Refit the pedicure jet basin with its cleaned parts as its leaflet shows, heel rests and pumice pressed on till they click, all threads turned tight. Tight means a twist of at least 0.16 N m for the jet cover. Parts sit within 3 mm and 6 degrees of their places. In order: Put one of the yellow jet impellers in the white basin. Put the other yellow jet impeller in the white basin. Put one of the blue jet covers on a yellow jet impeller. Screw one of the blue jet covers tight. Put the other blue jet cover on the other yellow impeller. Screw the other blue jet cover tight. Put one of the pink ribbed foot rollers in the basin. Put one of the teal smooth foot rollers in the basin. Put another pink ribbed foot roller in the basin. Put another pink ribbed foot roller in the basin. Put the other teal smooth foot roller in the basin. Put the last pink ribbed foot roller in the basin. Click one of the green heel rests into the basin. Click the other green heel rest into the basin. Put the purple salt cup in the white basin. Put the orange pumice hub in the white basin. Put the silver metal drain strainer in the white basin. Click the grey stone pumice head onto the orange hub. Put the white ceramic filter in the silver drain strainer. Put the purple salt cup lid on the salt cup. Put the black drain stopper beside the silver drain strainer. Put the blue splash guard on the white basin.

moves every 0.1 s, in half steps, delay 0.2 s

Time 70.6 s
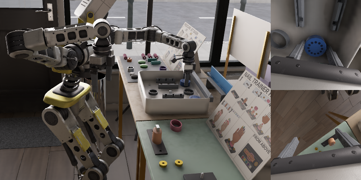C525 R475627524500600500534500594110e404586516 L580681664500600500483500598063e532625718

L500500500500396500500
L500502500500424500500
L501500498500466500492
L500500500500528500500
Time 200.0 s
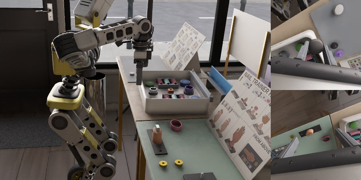C525 R510627544500600500500500600110e446586513 L524660675500600500551500586041e504620740

L569516414
L568520415
L568522415
L566526416
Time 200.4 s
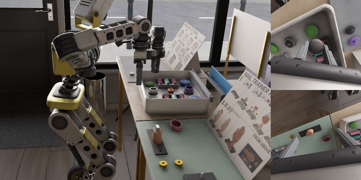C525 R510627544500600500500500600110e446586513 L539663656499600500551500586041e516621720

L561532422e522502415
L548536440
L534536460
L518526482
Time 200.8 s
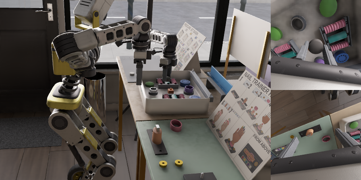C525 R510627544500600500500500600110e446586513 L553669638499600501551500586041e522622701

hold
hold
hold
hold
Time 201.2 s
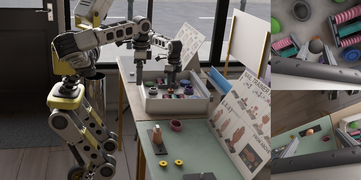C525 R510627544500600500500500600110e446586513 L556673635500600500551500586041e522624698

hold
L500506500
L500510500
L500512500
L500512500
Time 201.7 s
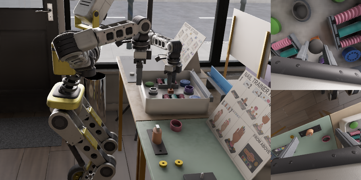C525 R510627544500600500500500600110e446586513 L556674635500600500551500586041e522624698

hold
hold
hold
L500514500
L500524500
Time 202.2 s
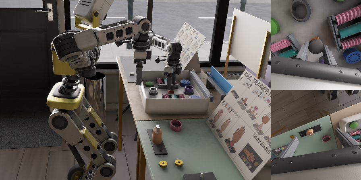C525 R510627544500600500500500600110e446586513 L556675635500600500551500586041e522625699

L500526500
L500526500
L500520500
L500518500
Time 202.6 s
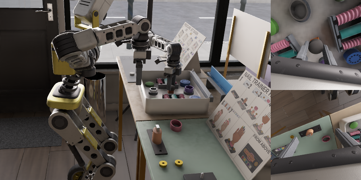C525 R509627544500600500500500600110e446586512 L556677635501600500551500586041e522626699

L500510500
L500502500
L500500500
hold
hold
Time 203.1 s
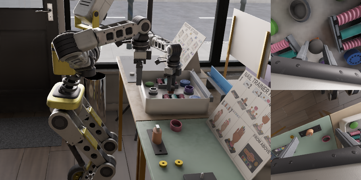C525 R510627544500600500500500600110e446586513 L556677635500600500551500586041e522626699

hold
L500500500500500500510
L500500500500500500509
hold
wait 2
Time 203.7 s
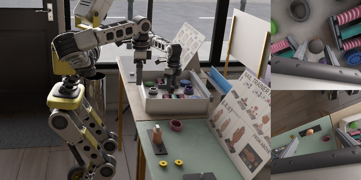C525 R510627544500600500500500600110e446586513 L556677635500600500551500586050e522626699

hold
L499476504
L493452510
L480438526
L468436547
L455448565e485478575
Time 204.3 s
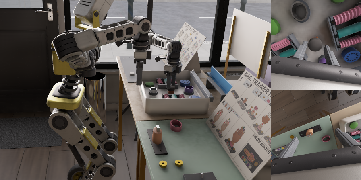C525 R510627544500600500500500600110e446586513 L555670636500600500551500586050e522623702

L445466578e476486583
L441484582e468494589
L441496585500500503495
L439502586
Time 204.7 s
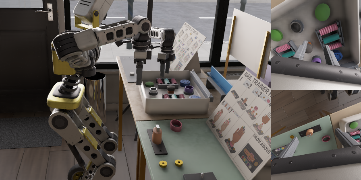C525 R510627544500600500500500600110e446586512 L544660651501600500551500586050e516619720

L438506585
L438508585
L438510585501500501500
L441510585
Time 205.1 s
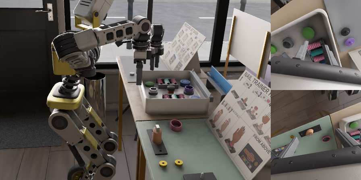C525 R510627544500600500500500600110e446586513 L531661670500600499551500586045e504621739

L441512585
L439516584
L439518584
L444526579
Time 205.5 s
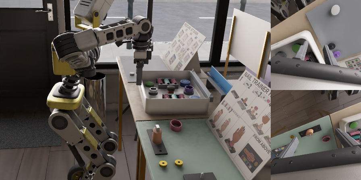C525 R510627544500600500500500600110e446586513 L517663688500600500551500586045e485622755

L448534572
L462540552
L477540531
L492524514
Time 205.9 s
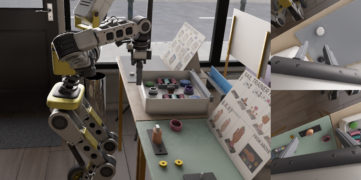C525 R510627544500600500500500600110e446586513 L505670705500600500551500586045e461622763

hold
L500500500
hold
L500506500
L500536500
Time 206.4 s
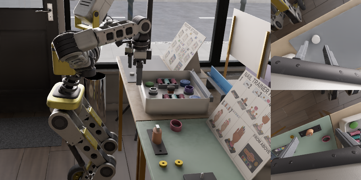C525 R510627544500600500500500600110e446586513 L503674708500600500551500586045e458621764

L500564500
L500558500
L500534500
L500514500
